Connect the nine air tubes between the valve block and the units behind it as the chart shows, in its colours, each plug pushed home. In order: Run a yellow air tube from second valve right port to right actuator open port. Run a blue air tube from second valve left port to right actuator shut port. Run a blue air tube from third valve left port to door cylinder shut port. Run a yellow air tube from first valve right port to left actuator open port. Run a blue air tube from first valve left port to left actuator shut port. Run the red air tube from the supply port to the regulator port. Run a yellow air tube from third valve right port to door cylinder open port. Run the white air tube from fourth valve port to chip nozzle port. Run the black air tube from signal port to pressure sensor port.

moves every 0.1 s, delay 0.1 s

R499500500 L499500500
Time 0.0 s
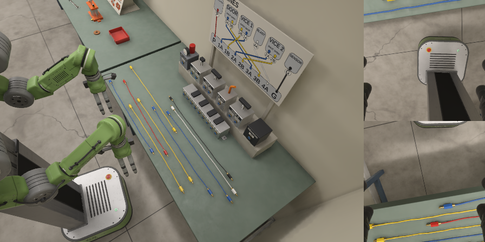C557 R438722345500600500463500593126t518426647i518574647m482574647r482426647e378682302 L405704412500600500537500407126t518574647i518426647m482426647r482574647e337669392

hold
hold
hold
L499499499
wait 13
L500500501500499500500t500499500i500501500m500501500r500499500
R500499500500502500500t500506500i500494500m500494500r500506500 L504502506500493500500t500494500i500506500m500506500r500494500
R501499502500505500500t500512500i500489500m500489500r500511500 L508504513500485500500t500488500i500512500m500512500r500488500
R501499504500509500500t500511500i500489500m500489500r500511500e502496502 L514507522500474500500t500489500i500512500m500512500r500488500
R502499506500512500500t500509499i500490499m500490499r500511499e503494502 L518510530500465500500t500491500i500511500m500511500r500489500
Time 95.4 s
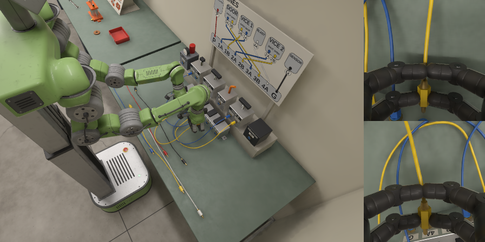C557 R516735393500600500472500596000t518493630i518504630m482512630r482488630e444691370 L501756436516595474450531581000t519510628i518494627m482488632r482512631e414703448

R498499500 Lt500498499i500502499m500512493r500489494
L499498501t500488492i500516489m500522484r500478484
L501497503t500482488i500524481m500529475r500470476
L503496504500501499500t500487491i500518486m500529476r500471476
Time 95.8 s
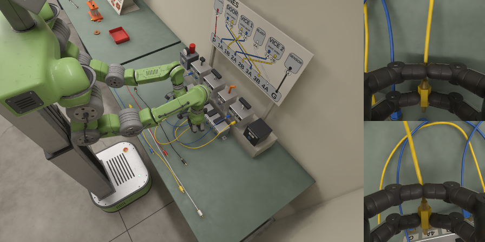C557 R515735393500600500472500596000t518493630i518504630m482512630r482488630e443691370 L502756437517595474451531581000t519507626i518496625m482489631r482512631e414702449

L504497504t499492496i500513491m500524482r500476482
L505499504t499496498i500508495m500519487r500481487
L505500505t499500500i500502499m500514492r500486492
L506499505t500505502i500496502m500507496r500493496
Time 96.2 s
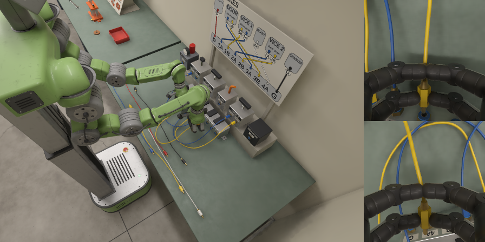C557 R515735393500600500472500596000t518493630i518504630m482512630r482488630e443691370 L504756438517595474451531582000t518507626i518496626m482489632r482512631e416701449

L505499505t500506503i500493503m500504497r500496498
L505499504i500494503
Lt500497498i500505497m500513492r500487492
Lt500487492i500518488m500523484r500477484
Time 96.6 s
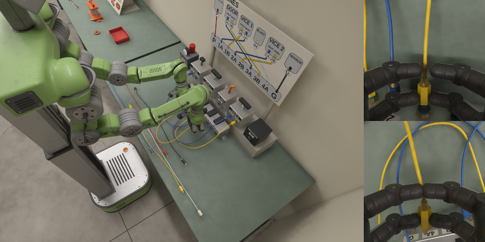C557 R515735393500600500472500596000t518493630i518504630m482512630r482488630e443691370 L506756439517595474451531582001t518510628i518493627m482488631r482512631e418700450

Lt500482488i500524481m500530476r500470476
Lt500488492i500517487m500529477r500471477
Lt500493496i500513491m500524483r500476483
L500499501t500497498i500508495m500519488r500481488
Lt500501500i500502498m500513492r500486492
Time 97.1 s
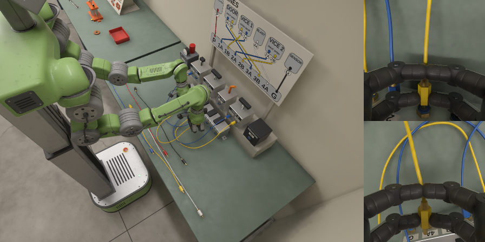C557 R515735393500600500472500596000t518493630i518504630m482512630r482488630e443691370 L506756439517595474451531582000t518508626i518496626m482489631r482512631e418700450

Lt500505502i500496502m500507496r500492496
Lt500506503i500493503m500504498r500496498
hold
Lt500494497i500508495m500516490r500484490
Lt500485491i500520486m500526481r500474481
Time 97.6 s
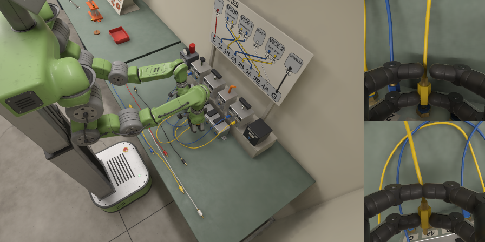C557 R515735393500600500472500596000t518493630i518504630m482512630r482488630e443691370 L506756439517595474451531582004t518512628i518492628m482488631r482512631e418700450

Lt501483488i500523482m500530476r500470476
L501499502t501488492i500518487m500529477r500471477
L503499503t500492496i500513491m500525482r500475482
Rm500472479 L505499504t499496498i500508495m500520487r500480487
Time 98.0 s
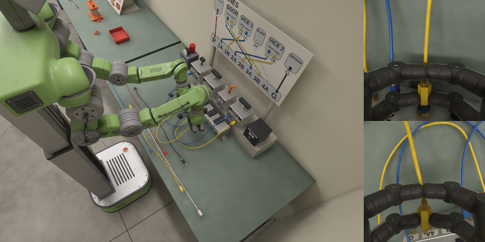C557 R515735393500600500472500596000t518493630i518504630m482512630r482488630e443691370 L506756439517595474451531582000t519507626i518496626m482489631r482512631e419699450

L506499505t499500500i500503498m500514492r500486492
L507499506t500505502i500497501m500508496r500492496
L507499506t500506503i500493503m500504498r500495498
L506500505
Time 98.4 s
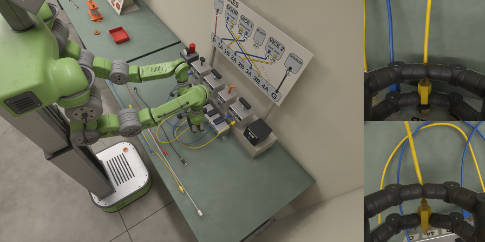C557 R515735392500600500472500596000t518493631i518504630m482512630r482488630e444691370 L508756440517595473451531581002t518511628i518493627m482489631r482512631e421698451

Rr500528478 Lt500497499i500503499m500511494r500488494
Lt500488492i500516489m500522485r500478485
Lt500482487i500524480m500530476r500471476
Lt500488492i500518486m500529478r500472478
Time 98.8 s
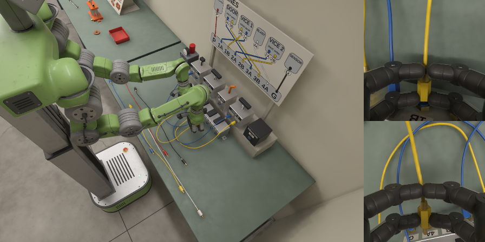C557 R515735392500600500472500596000t518493631i518504630m482512630r482488630e444691370 L508756440517595474450531581000t518507626i518496626m482488630r482512631e421698451

Lt500493496i500513491m500524483r500476483
Lt501497498i500508495m500519488r500481488
Lt500500501i500502499m500514493r500486493
Lt500505503i500496502m500508497r500493497
Lt500506503i500493503m500505498r500496498
Lt500504501i500495502m500506497r500494497
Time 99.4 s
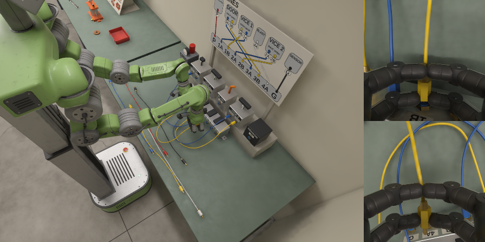C557 R515735392500600500472500596000t518493631i518505630m482512630r482488630e444691370 L508756440517595474450531581005t518512629i518492628m482488631r482512631e421698451

Ri500472475 Lt500493496i500509495m500517490r500483490
Lt500485490i500521485m500526481r500474481
Lt500484489i500523482m500529477r500471477
Lt500490494i500516488m500527480r500473480
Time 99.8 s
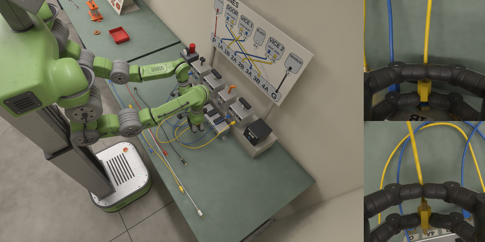C557 R515735392500600500472500596000t518493631i518505631m482512630r482488630e444691370 L508756440517595474450531581000t518507626i518496626m482488630r482512630e421698451

Lt500494497i500511493m500522486r500478486
Lt500498499i500505496m500517490r500483490
Lt500502501i500499500m500511494r500489494
Lt500506503i500493503m500505498r500495498
Rt500520483 Lt500506503r500496498
Lt500503502i500496502m500506498r500494498
Lt500492496i500511494m500517490r500483490
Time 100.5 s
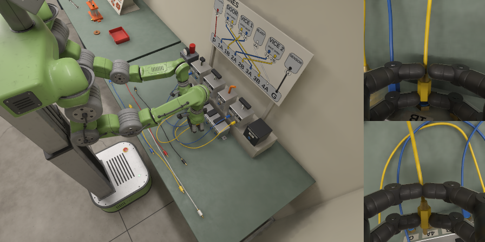C557 R515735392500600500472500596000t518493631i518505631m482512630r482488630e444691370 L508756441517595474450531581006t518513629i518490628m482488631r482512631e421698451

Lt500484489i500522484m500526480r500474480
L503500503t500483488i500523482m500530476r500471476
Lt501490493i500516488m500527480r500473480
Lt501494497i500511493m500522485r500478485
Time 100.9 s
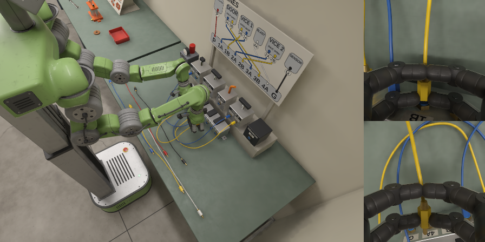C557 R515735393500600500472500596000t518493631i518504630m482512630r482488630e444691370 L508756441517595474450531581000t518507626i518496626m482488631r482512630e421698451

Lt501498499i500506497m500517490r500483490
Lt500502501i500499500m500511494r500489494
Lt500506503i500494503m500505498r500495498
Li500493503r500496498
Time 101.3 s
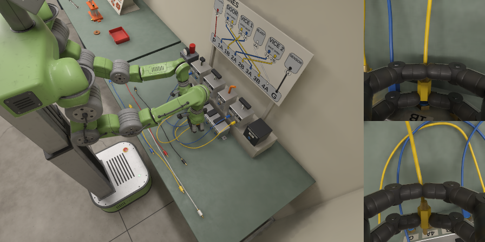C557 R515735393500600500472500596000t518493631i518504630m482512630r482488630e444691370 L508756441517595474450531581000t519510628i518494627m482488631r482512631e421698451

Lt500501501i500499501m500508496r500492496
Lt500493496i500509494m500516490r500484490
Lt500495497i500507496m500512493r500488493
L501500502t500503501i500496501m500503497r500497497
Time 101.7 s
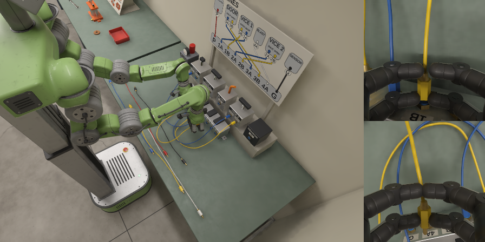C557 R515735392500600500472500596000t518493631i518504630m482512630r482488630e444691370 L508755441517595474450531581000t519508627i518496626m482488631r482512631e421698451

Lt500511504i500486505m500495500r500506500
L500500501t500511504i500485505m500493500r500508500
Lm500492501r500509501
L498500501500501500500i500495501m500495500r500508501
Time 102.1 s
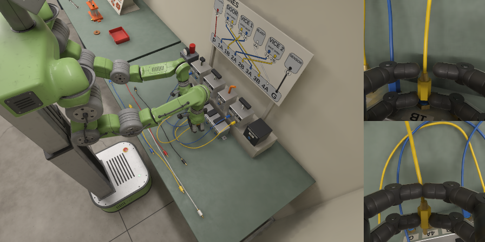C557 R515735393500600500472500596000t518493631i518504630m482512630r482488630e444691370 L509755440517595474451531581022t519519631i518482631m482482631r482515629e421698451

L496501500m500498500r500508502
L495502499t500499500i500501500
L493503497499500501500i500501500m500501500r500507502
L493502496
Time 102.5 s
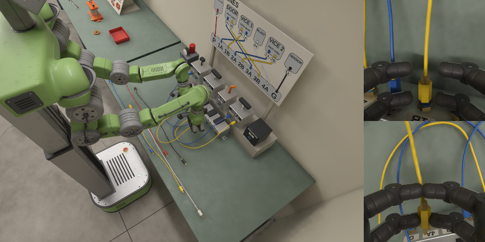C557 R516735393500600500472500596000t518493631i518504630m482512630r482488630e444691370 L507756440517595474451531581022t519519631i518481631m482480631r482522631e420699450

L495500497r500498500
L497499498r500496500
Lr500496499
hold
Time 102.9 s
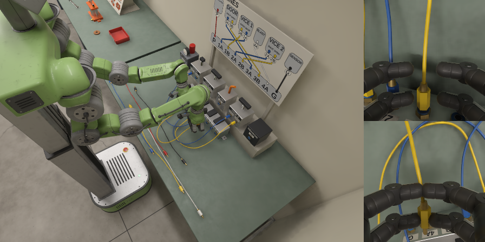C557 R515735393500600500472500596000t518493631i518504630m482512630r482488630e443691370 L506756439516595474451531581022t519519631i518481631m482481631r482521631e419700450

Lt500499500i500502500m500502500r500498500
Lt500495500i500505500m500505500r500495500
Li500505500
Li500505500m500505500r500495500
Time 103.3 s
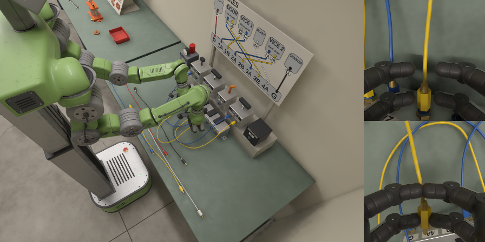C557 R515735393500600500472500596000t518493631i518504630m482512630r482488630e443691370 L506756439516595474451531581013t519515631i518485631m482485631r482516631e419700450

Lt500497500i500505500m500505500r500495500
Lt500497500i500505500m500501500r500495500
Lt500496500i500505500m500500499r500500499
Lt500496499i500505500
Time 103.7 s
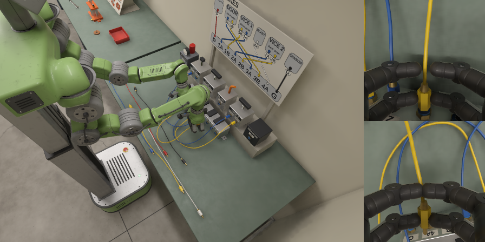C557 R515735393500600500472500596000t518493631i518504630m482512630r482488630e443691370 L506756439516595474451531581004t519511631i518491631m482486631r482514631e419700450

Lt500496499i500505500m500500499
Lt500496500i500505500
Lt500496500i500506500
Lt499495499i500506499
Lt499497498i500505497m500503499r500497499
Lt500489492i500517488m500515492r500484492
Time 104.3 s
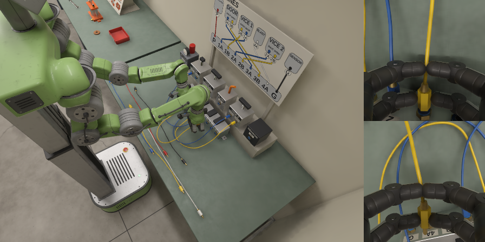C557 R515735393500600500472500596000t518493631i518504630m482512630r482488630e443691370 L506756439516595474451531581000t518509633i518494633m482486630r482515630e419699450

Lt500482485i500526478m500525483r500475483
Lt500480482i500529473m500528478r500472478
Lt500482485i500526477m500525482r500475481
L500500501t500483486i500525479m500524483r500476483
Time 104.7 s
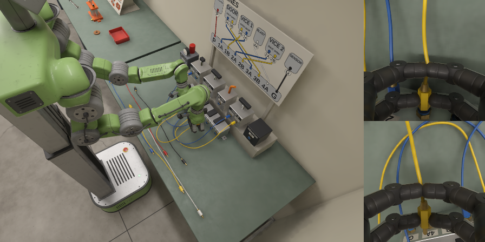C557 R515735393500600500472500596000t518493631i518504630m482512630r482488630e443691370 L506756439516595474451531581000t518506630i518497630m482489629r482512629e419700450

L501500502r500475483
L503500503t500482486i500526478m500525482r500474482
L505500504t500482485i500527477
L507499505t500481485i500527476m500526481r500473481
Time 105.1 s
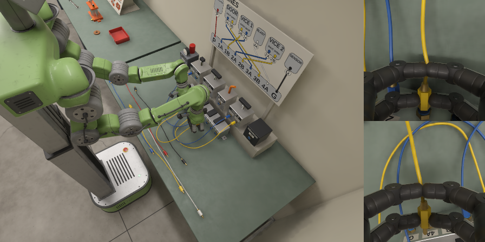C557 R515735392500600500472500596000t519493631i518504630m482512630r482488630e444691370 L507756439516595474451531581000t519507631i518496630m482489629r482512629e420699450

L507499506
hold
hold
L505500504t500482485i500526477m500525482r500474482
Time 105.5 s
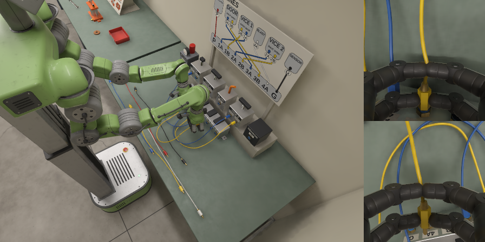C557 R515735392500600500472500596000t519493631i518504630m482512630r482488630e444691370 L507756439516595473450531581000t519507630i518496630m482489629r482512629e421698450

Lt500491492i500514488m500516491r500484491
L504500504t500505499i500495498m500501499r500498499
L503500503t500512502i500486501m500493502r500506502
Lt500512501i500484501m500492502r500507502
Lt500509500i500487501m500492502r500508502
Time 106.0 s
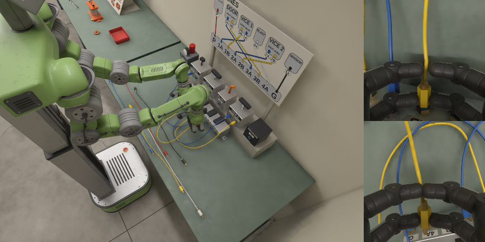C557 R516736393500600500472500596000t518493631i518504630m482512630r482488630e444691370 L508757440516595474450531581019t519518631i518483630m482483630r482516630e421698451

L498498500t500503499i500495500m500496501r500506501
Lt500500499m500499500r500505501
L498496501t500499500i500501500m500501500
R499499502 L498494502
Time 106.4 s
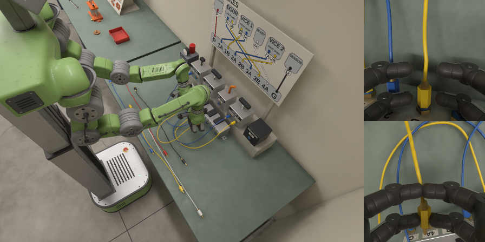C557 R515735393500600500472500596000t518493631i518504630m482512630r482488630e443691370 L508756440516595474450531581022t519519630i518481630m482481631r482521631e421698450

R499497507 L494485503
R498493512500499500500 L489475504r500499500
R496490518 L480466503r500498500
R496488523500498500500 L470463501500499500500r500497499
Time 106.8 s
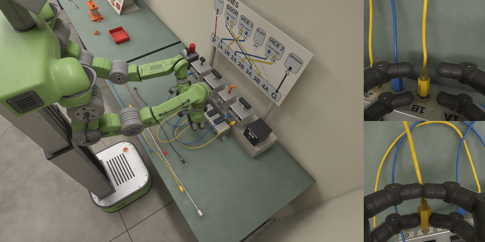C557 R515733398500600500471500596000t518493631i518504630m482512630r482488630e444690372 L503745441517595474450531581022t519519630i518481630m482481631r482521631e417699451

R496487528 L461465498500499501500
R495487530501498500500 L456469498500498502500r500498500
R496490533501497500500 L454475505501495503500
R496494533500496500500 L455481517502491504500
